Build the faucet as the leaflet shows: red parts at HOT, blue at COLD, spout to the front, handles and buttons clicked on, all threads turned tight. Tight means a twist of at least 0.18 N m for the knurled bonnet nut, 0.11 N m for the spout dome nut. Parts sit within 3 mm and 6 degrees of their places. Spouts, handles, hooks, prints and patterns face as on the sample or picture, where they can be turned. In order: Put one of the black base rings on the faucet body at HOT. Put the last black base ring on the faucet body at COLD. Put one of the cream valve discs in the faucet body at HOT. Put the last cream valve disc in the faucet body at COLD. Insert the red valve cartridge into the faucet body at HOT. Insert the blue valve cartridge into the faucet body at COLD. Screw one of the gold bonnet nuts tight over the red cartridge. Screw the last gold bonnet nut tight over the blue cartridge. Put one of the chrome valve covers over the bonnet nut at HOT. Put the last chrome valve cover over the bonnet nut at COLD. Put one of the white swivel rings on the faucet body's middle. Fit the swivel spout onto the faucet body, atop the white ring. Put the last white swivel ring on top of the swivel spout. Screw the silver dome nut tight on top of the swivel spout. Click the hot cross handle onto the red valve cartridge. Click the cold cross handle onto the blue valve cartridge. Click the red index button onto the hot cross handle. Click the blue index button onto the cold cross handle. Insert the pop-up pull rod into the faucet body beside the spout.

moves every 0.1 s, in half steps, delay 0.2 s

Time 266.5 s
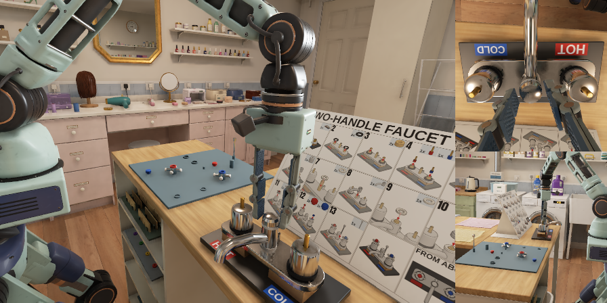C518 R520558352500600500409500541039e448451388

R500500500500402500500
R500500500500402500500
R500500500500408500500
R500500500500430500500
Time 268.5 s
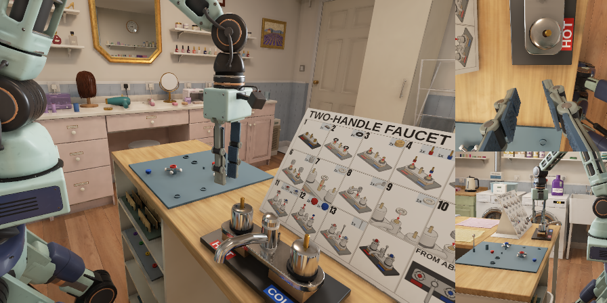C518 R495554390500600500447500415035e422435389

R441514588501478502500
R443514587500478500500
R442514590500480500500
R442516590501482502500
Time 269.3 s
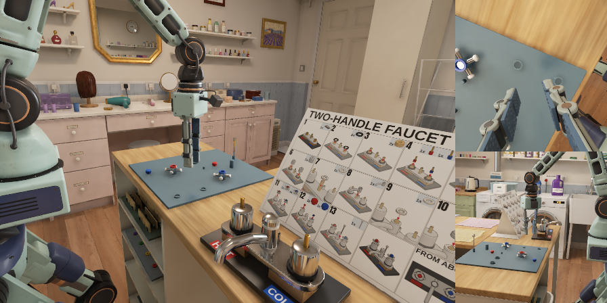C518 R470561428500600499477500403035e412432396

R446528585501480502500
R445528583501480502500
R451526577502482499500
R467526554502488499500
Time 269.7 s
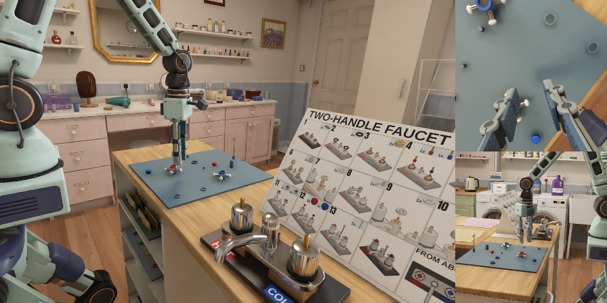C518 R457567446500600499492499400035e413435404

R482520527503494501500
R492510510501498502500
hold
hold
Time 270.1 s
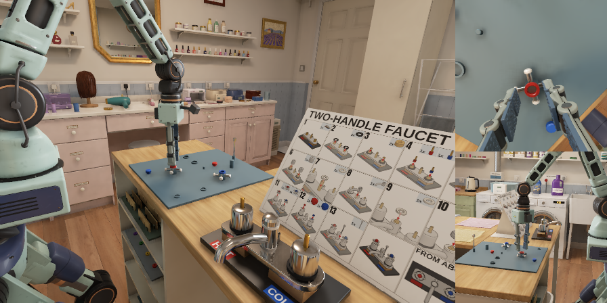C518 R452571454500600500498500400035e413436409

hold
R501512497500504500500
R501522497500506500500
R501522497
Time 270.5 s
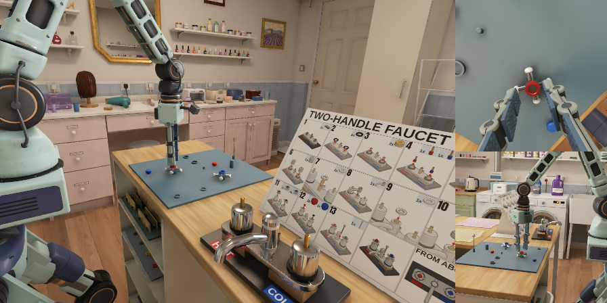C518 R452572454500600500497500400035e414437410

R500516500
R500510500
hold
hold
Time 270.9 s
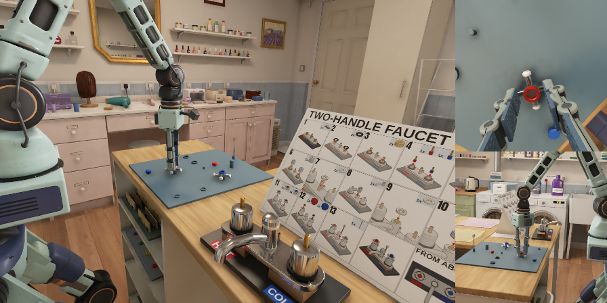C518 R452576454500600500495500400035e415438412

R500500500500500500490
R500500500500500500490
R500500500500500500476
hold
hold
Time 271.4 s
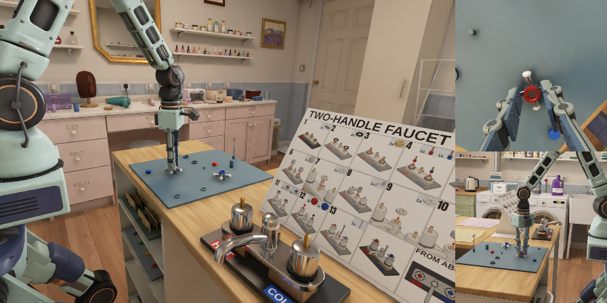C518 R452576454500600500495500400025e415438412

hold
hold
hold
hold
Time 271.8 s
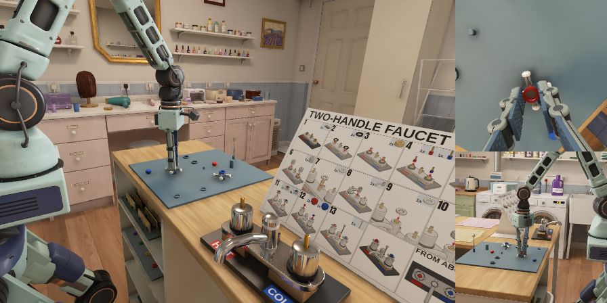C518 R452576454500600500495500400021e415438412

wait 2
R500494500
R500486500
R500476500
R502468496
R514456478
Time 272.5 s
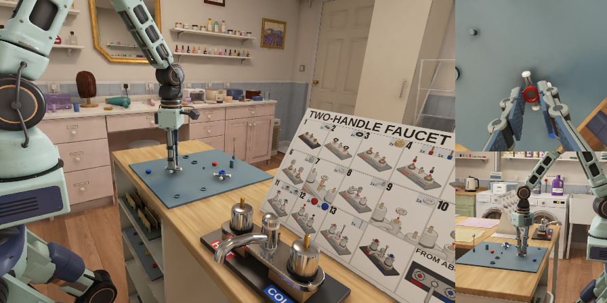C518 R452574454500600500495500400021e414437410

R529452457500498500500
R538456435500488500500
R545464424500476500500
R552468416498472501500
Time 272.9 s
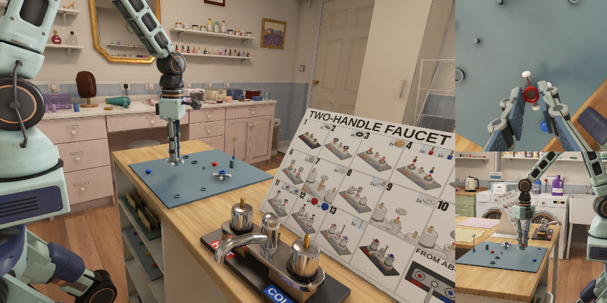C518 R456565447500600500497500400021e411433401

R556472411498476501500
R558474410499476498500
R558472408499476498500
R557472409497476499500
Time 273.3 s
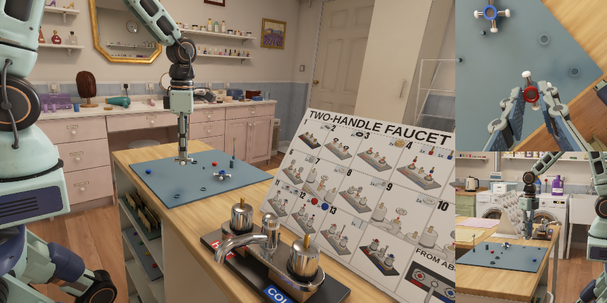C518 R468558429499600501516501401021e410431393

R556472411497474499500
R557472409499476498500
R557474406499478498500
R557478409497480499500
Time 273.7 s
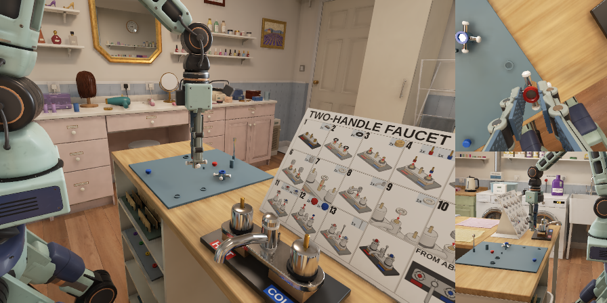C518 R481552409500600500535500406021e412431388

R560480406497478499500
R558484408498476501500
R559488405500476500500
R558492408499476498500
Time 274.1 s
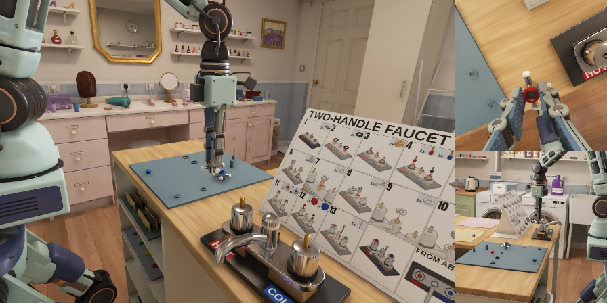C518 R494547389500600500550500413021e419433384

R552496416499478498500
R536506439499486498500
R523514465499492498500
R508512487
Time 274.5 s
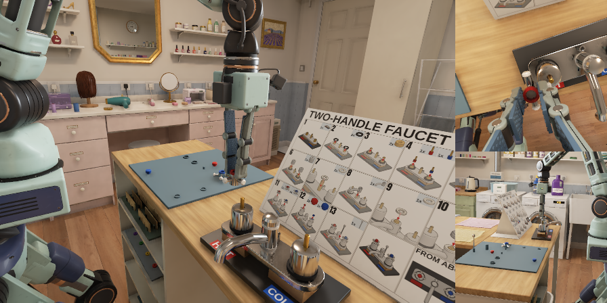C518 R506545370499600501563501423021e429437380

hold
hold
hold
hold
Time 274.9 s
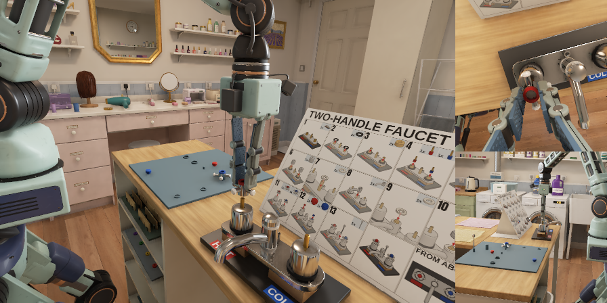C518 R508547367500600500565500424021e430438379

R500502500
R500506500
R500508500
R498508501
R498508501
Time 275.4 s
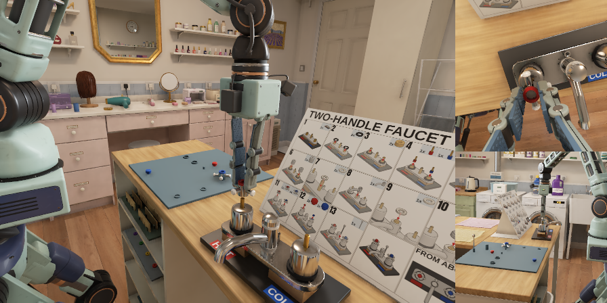C518 R508548367500600500565500424021e430438379

R500508500
R500508500
R500506500
R500504500
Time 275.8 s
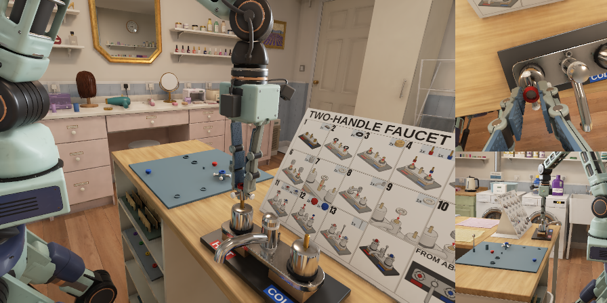C518 R507550367500600500565500424021e431438379

hold
hold
hold
R500504500
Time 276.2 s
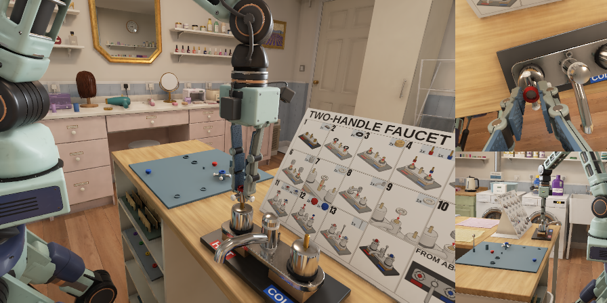C518 R507551367500600500565500424021e431439379

R500510500
R500518500
R500520500
R500522500
R500522500
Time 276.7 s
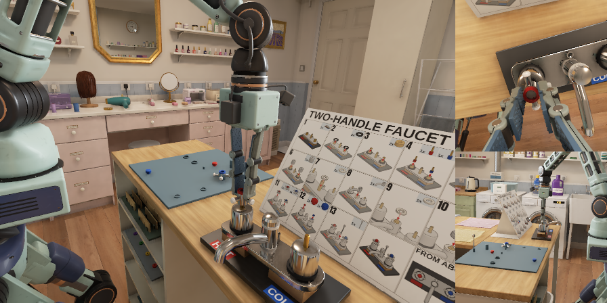C518 R507554367500600500565500424021e433439379

R498528501
R498532501
hold
R499532503
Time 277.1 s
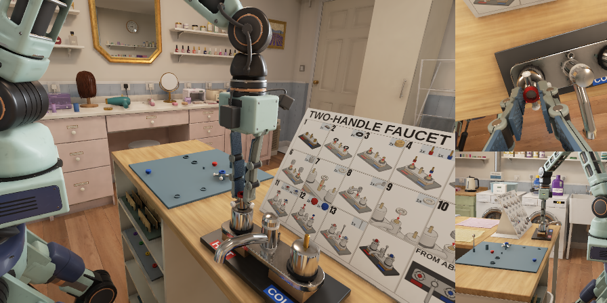C518 R507554366501600500565500424021e433439379

hold
hold
R499516503
R499502503
R499500503
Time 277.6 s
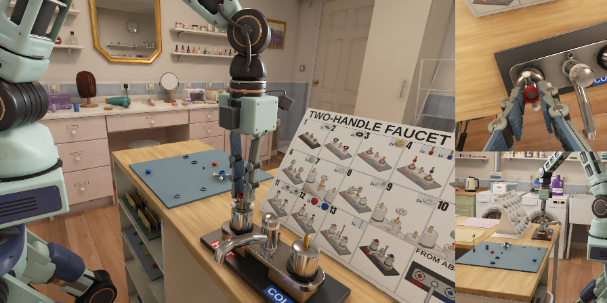C518 R507555366501600500565500424021e433440379

R499500503501500502510
hold
hold
R500500500500500500500
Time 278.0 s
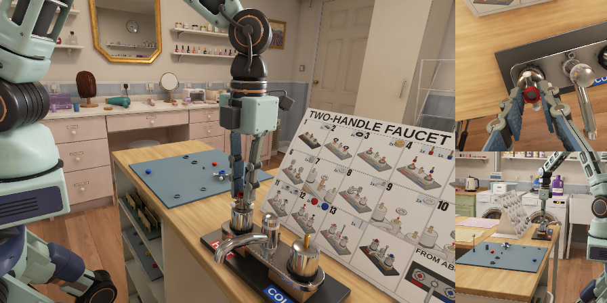C518 R507555367500600500565500424031e433440379

hold
R500496500
R500490500
R500482500
R499478503
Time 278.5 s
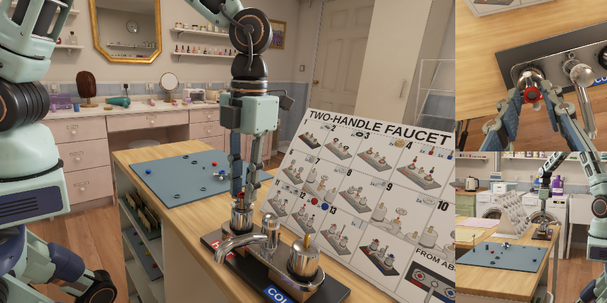C518 R507554367500600500565500424031e432439379

R497476524
R493480546500498500504
R489492563500486500500
R489506570500476500500
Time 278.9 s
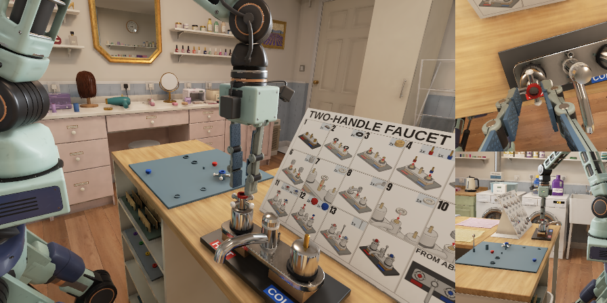C518 R507549370500600500565500424031e429437381

R488514583500470500500
R485520592500468500500
R486522597500468500500
R484524598500470500500
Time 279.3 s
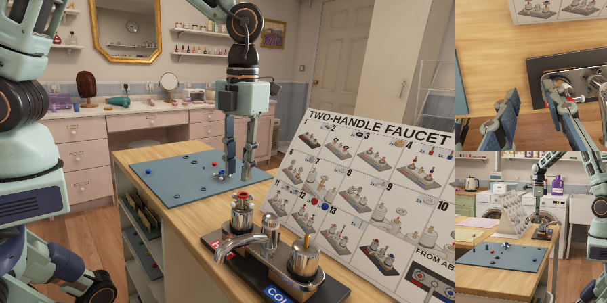C518 R504551387500600500578500437035e427437385

R484526598500474500500
R485526599500476500500
R486528597501476502500
R486530597503476501500
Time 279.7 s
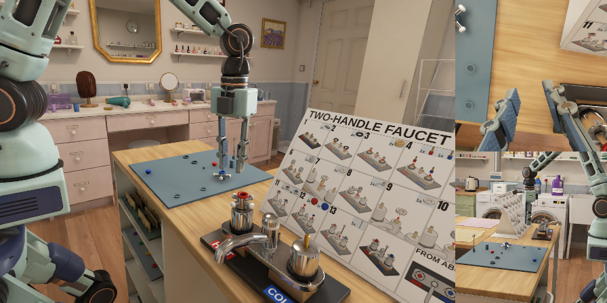C518 R500556408500600499590500456035e429438392

R485532599502474499500
R484534598500474500500
R485536595500474500500
R486534587502476499500
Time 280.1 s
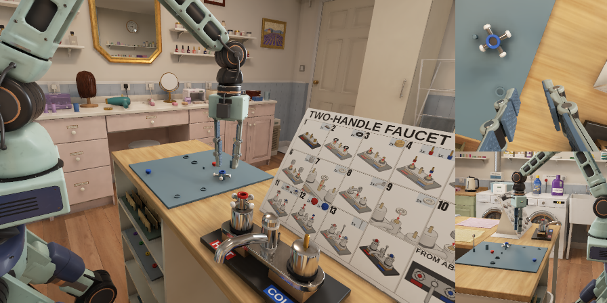C518 R497563430500600499597500474035e433442400

R490530560502484499500
R496524529503492501500
R500514510
hold
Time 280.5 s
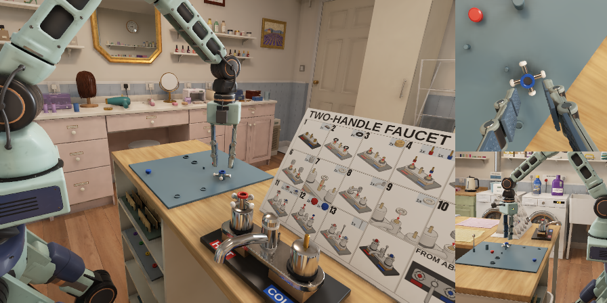C518 R494570445500600499599500488035e437447406

R499500498500500500500
hold
R500502500
R499512503
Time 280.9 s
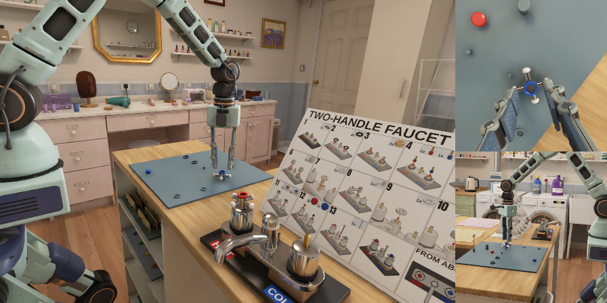C518 R494571446500600500599500489035e437447406

R499522503
R501522502
R501516502
R500508500
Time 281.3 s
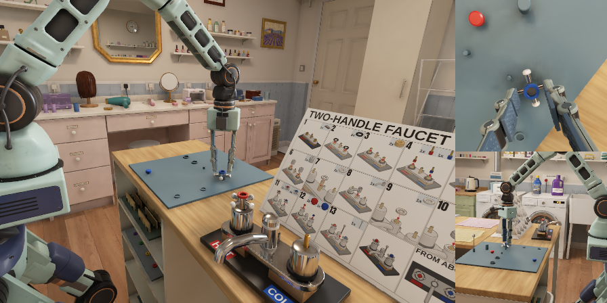C518 R494575447499600500599501489035e439449407

hold
hold
hold
R500500500500498500474
hold
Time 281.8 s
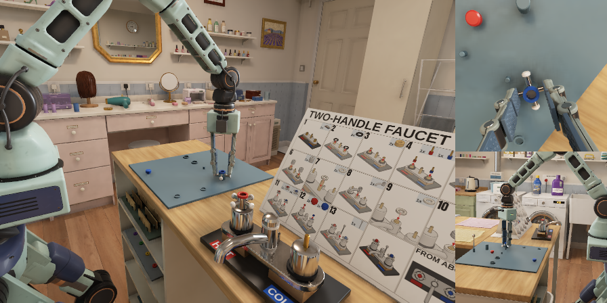C518 R494576447500600500599500489035e439449408

hold
hold
hold
hold
